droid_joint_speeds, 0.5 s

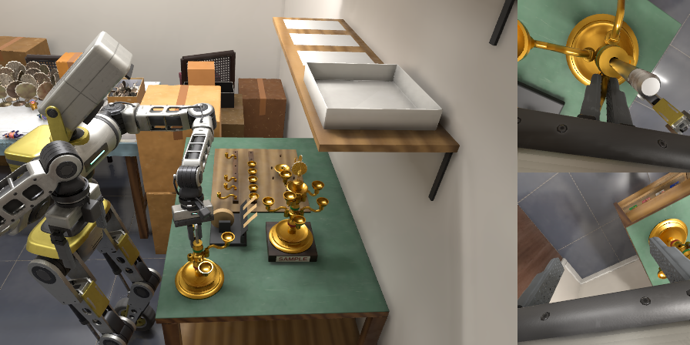R joints 156 73 -115 118 -54 115 -131, 280 -319 348, 0 0 -100, 0 100 0, 110. L joints 96 11 -97 95 -90 70 25, 425 -67 130, 12 -22 -97, -85 -52 2, 9. Torso joints 428. Base. Camera 735 -818 966, -14 80 -58, 98 21 5

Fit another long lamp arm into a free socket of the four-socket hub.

[0.00, 0.00, 0.00, 0.00, 0.00, 0.00, 0.00, 0.00, -0.05, 0.02, 0.05, -0.11, 0.11, 0.02, -0.64, 1.00, 0.000, 0.000, 0.000, 0.000]
